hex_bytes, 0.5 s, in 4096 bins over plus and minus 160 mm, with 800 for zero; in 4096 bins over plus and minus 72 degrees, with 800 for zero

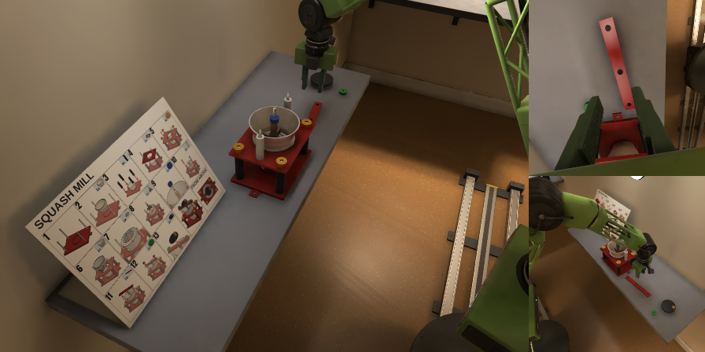R 151 733 1071, 0 100 -1, 94 0 -34, 38. Base. Camera 855, 1 72 70, 100 -1 0

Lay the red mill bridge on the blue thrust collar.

9ED84AB5D7FF8007E8A0E800800800
